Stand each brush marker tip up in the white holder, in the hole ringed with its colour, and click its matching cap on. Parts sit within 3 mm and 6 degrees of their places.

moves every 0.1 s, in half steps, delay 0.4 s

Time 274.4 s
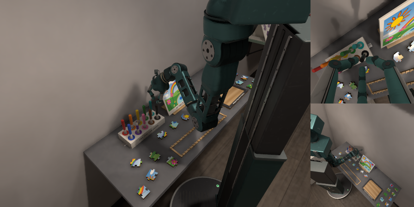C539 R492674472480597516593524473021t500481653i516509653m484509653e544651402

B450501443
B458500452
B469500464
B483499480
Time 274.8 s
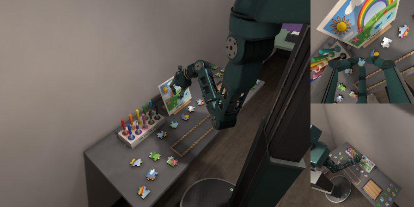C539 R529673479482596520587525458021t500481653i516509653m484509653e568651400

R494502502 B497499491
B510499486
B520498469
B530497451
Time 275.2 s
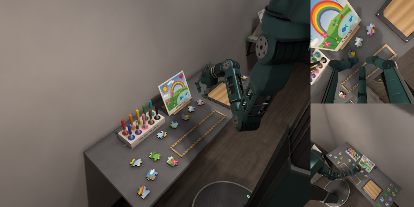C539 R558673479485596522581525447021t500481653i516509653m484509653e583651397

B538496439
B544496432
R500502503 B548495428
B550495426
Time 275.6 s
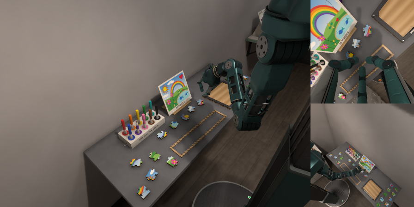C539 R558673483486596523578525443021t500481653i516509653m484509653e578651402

B550495427
R502500501 B548496431
B543496438
B537497448
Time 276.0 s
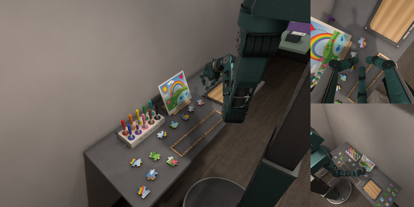C539 R564673499491596525565525428021t500481653i516509653m484509653e567651416

B528498461
B519498476
R500498496 B508499488
R498498495
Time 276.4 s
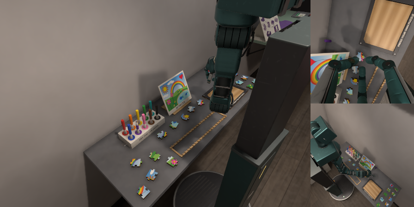C539 R573674515497597526549524416021t500481653i516509653m484509653e560651432

hold
hold
hold
hold
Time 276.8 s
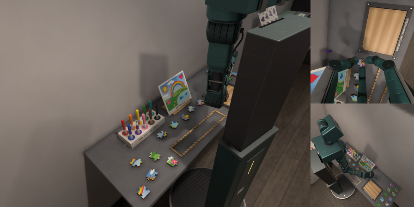C539 R576674520498597526544524413021t500481653i516509653m484509653e558651436

hold
hold
hold
R500498500503494490500 B500500500
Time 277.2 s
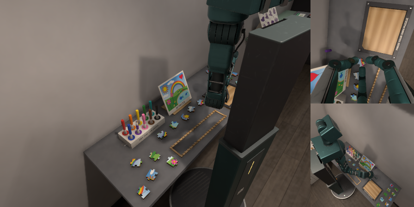C539 R576673519498596526544525414021t500481653i516509653m484509653e558651436

R497496501505486480500
R496494500508480475500
R496492500508476470500
R495494502511470459500
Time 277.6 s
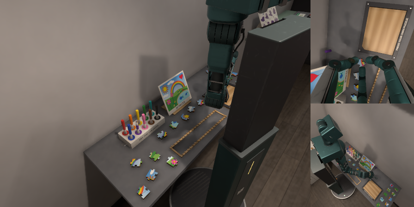C539 R576673519498596526544524414021t500481653i516509653m484509653e558651435

R491494505514462449500
R489494508516454443500
R488494510516450439500
R486500511517450437500
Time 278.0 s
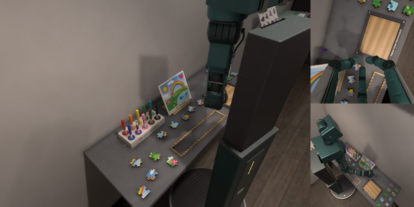C539 R576672520513594532561518423021t500481653i516509653m484509653e556651432

R484500515516448439500
R483502516516446439500
R482504518516446439500
R482508518516446439500
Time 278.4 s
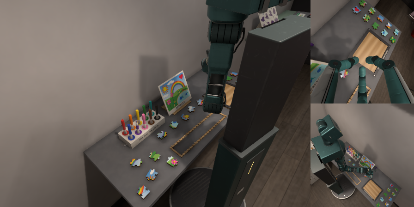C539 R574671522536578551585494448021t500481653i516509653m484509653e553651424

R481508520514444440500
R481508520514444440500
R481510522514442440500
R480510524514442440500
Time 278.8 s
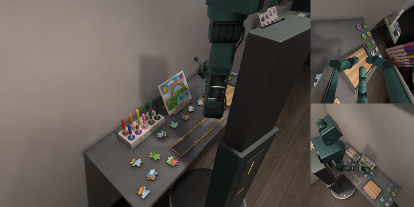C539 R571671526542553574589458480021t500481653i516509653m484509653e551651416

R480510524514442443500
R480512524513442442500
R480512524512440443500
R477514524512440443500
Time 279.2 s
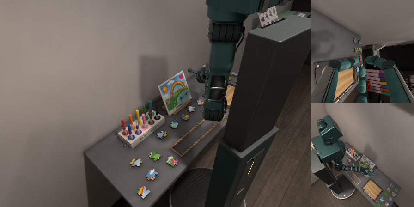C539 R567672531525529592566425506021t500481653i516509653m484509653e551651415

R477514524512440443500
R477514524512438443500
R477512524510438443500
R475514524509438444500
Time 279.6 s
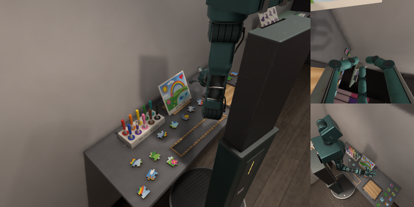C539 R562674536493516598524405517021t500481653i516509653m484509653e551651420

R476514522509438444500
R476514522510438447500
R474514521510436447500
R474514521508436446500
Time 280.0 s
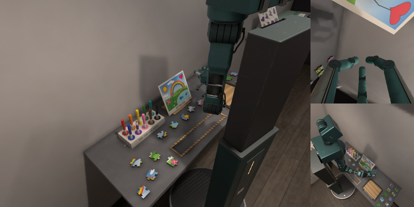C539 R556677541457518589478403509021t500481653i516509653m484509653e555651431

R474514521508436446500
R473514520508436446500
R473514518507436448500
R474514516507436448500
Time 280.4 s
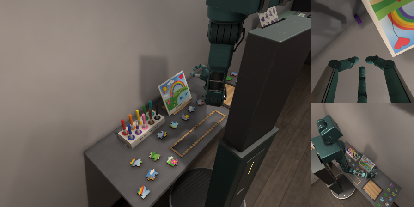C539 R550681545432534565444419484021t500481653i516509653m484509653e559649444

R474514516509434449500
R472514516509434449500
R472514513507434450500
R472516511507434450500
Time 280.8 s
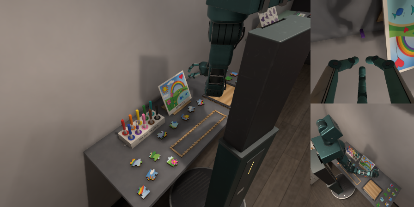C539 R544684548426559534433445451021t500481653i516509653m484509653e560645457

R472516511506436452500
R469522509505444458500
R463530509505454467500
R459546507505474480500
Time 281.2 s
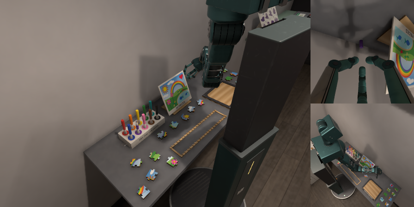C539 R539688550443582505449470419021t500481653i516509653m484509653e556640468

R460558505
R472554502500500500500
R487538500
R497518501
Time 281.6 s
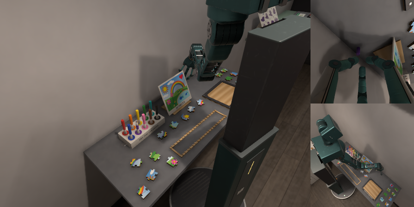C539 R533694552469595491477484404021t500481653i516509653m484509653e550636474

R500506500
hold
hold
hold
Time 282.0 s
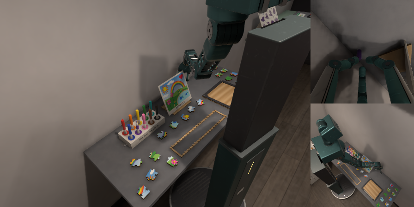C539 R528704552470595491478484404021t500481653i516509653m484509653e548635476

R492502503
R486506506
R482512509
R483520507
R489526504
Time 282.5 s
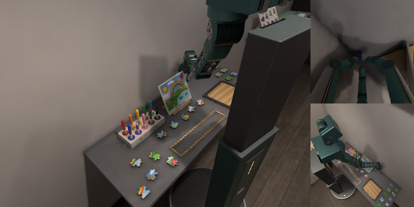C539 R528704552470595491478484404021t500481653i516509653m484509653e548635476

R497530501
R501528498
R500520500
R500512500
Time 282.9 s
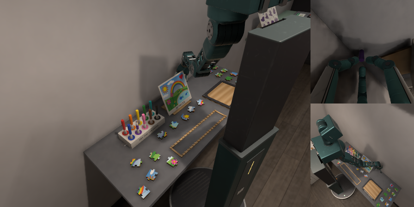C539 R524707554470595491478484404021t500481653i516509653m484509653e546632479

hold
hold
Rt500504500i497498500m503498500
Rt500506500i495497500m505497500
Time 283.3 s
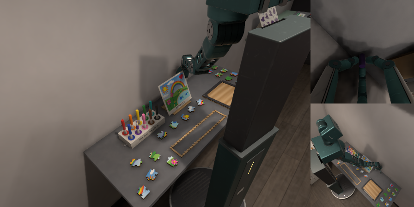C539 R524712554470595491478484404021t500481653i516509653m484509653e546631481

hold
Rt500506500i495497500m505497500
Rt500506497i492495496m508496496
Rt500512493i484491490m515491490
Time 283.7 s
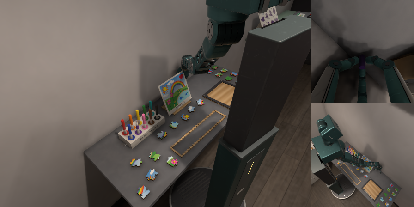C539 R524713554470595491478484404017t500484653i515508653m486508653e546631481

Rt500517490i478488485m521488485
Rm519489487
Rt500516491m517490489
hold
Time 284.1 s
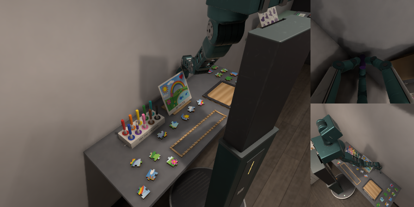C539 R524713554470595491478485404012t500486653i513507653m488507653e546631481

hold
R503488499
R505476498
R512464499
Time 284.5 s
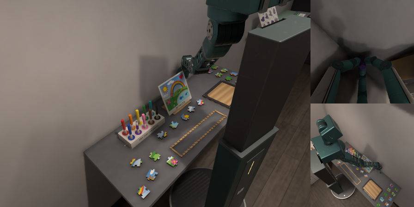C539 R524713554470595491478484404011t500486652i513507653m489506651e546631481

R516454499
R529438501
R536424504
R537410507
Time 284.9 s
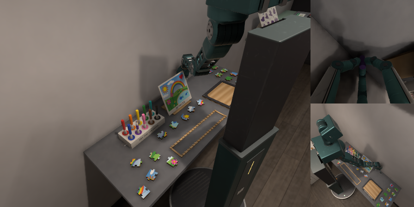C539 R525708554470595492478485404011t500486652i513507653m489506651e547633478

R530400508500498500500
R516392503
R499390493498498499500i480487486m516491490
R478396476499496497500i480487486
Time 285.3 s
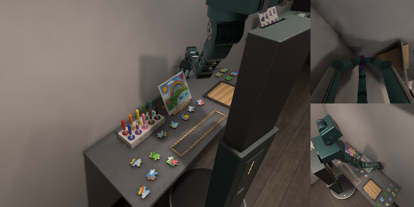C539 R532693554470595492478485404011t500486652i513507653m489506651e550635476

R460404463499494497500i480487485
R444420446499494497500i480487486
R433436436499494497500i480487486
R426454428498494499500i480487486
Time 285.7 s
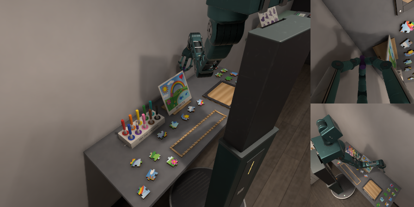C539 R533671553471595492479486403011t500486652i513507653m489506651e550634477

R421466424498494499500i480487486
R420482421498496499500i480487486
R419492419498496499500i480486486
R420500417498496499500i480486486
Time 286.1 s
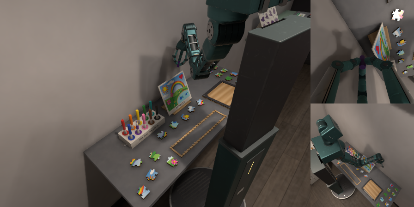C539 R520657540473596492483487402011t500486652i513507652m489506651e543636474

R420506417499494497500i480486486
R422512418i480486486
R424514419500496500500i480486486
R425518417500496500500i480486486
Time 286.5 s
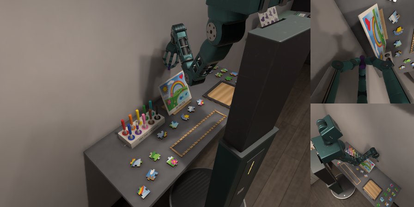C539 R504654523474596491485487402011t500486652i513507652m489506651e536640465

R426522418499496497500i480486486
R427526416499496497500i480486486
R430528415500494500500t501516491i480486485
R435532413500494500500t501516491i480486486
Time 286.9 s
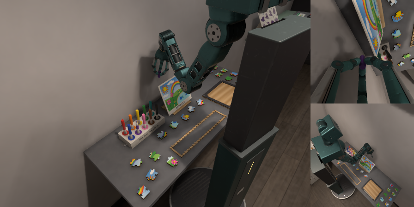C539 R488657506476597491488488401011t500486652i513507652m489506651e530643455

R441532411501494498500t501516491i480486486
R452530406500492496500t501516491i480486486m516491491
R462528399500490496500t501516491i480485486
R474522394500488496500t501516491i481485486
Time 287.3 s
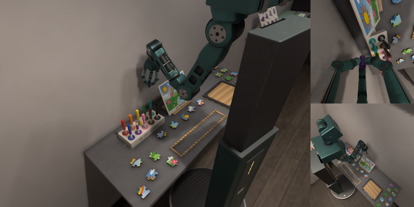C539 R473663488477597490492488401011t500486652i513507652m489506651e527645445

R480516390502488496500t501516491i481485486m516491490
R479512392502488496500t501516491i481485486
R475514397500488496500t501516491i481485485
R472516411500488496500t501516491i481485485
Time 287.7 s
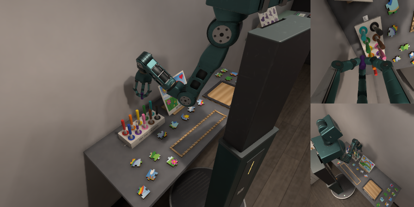C539 R465669468482598490498489401011t500487652i513507652m489506652e527647436

R473520427500488496500t501516491i481485485
R484524455500490496500t501516491i481485486
R493526479499492497500t501516491i481485486
Rt501516491i481485486
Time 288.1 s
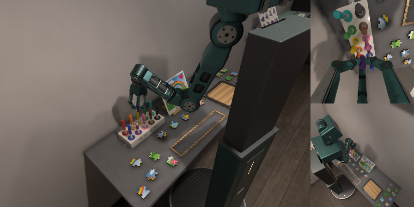C539 R460672446485598490506491401011t500487652i513507652m489506652e526647429

R500506500t501516491i481485486
Rt501516491i481485486
Rt501516491i481485486
Rt501516491i481485486
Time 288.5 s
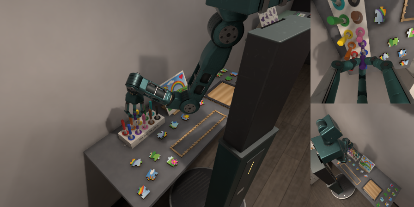C539 R458676440488599490511491401011t500487652i513507652m489506652e526647427

Rt501516491i481485486
Rt501516491i481485486
Rt501516491i481485486
R502500501t501519489i478483483m519490488
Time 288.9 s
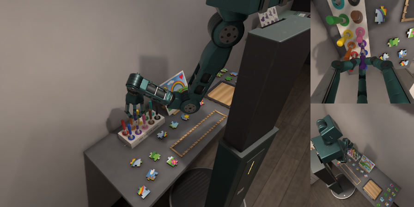C539 R458677440488599489511491401011t500487652i513507652m489506652e526647427

R503506499501500503500t501523486i473480478m524487483
R505514498503500504500t501523485i472480476m525486482
R505520498503500504500t501523485i472480476
R502522501t501523486i472480477
R500526500t501523486i472480477m524487483
R500524500t501523486i472479476m524487483
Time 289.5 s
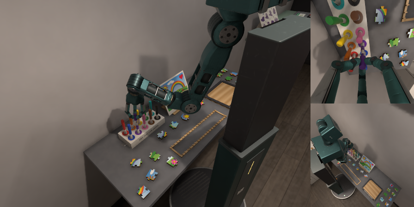C539 R459678440487599490511492401010t500487652i513507652m489506651e528648426

R500524500t501523486i472479476m524487483
R500524500t501523486i472479476m524487483
R500522500t501523486i472479476m524487483
R500518500t501523485i472479476m524487483
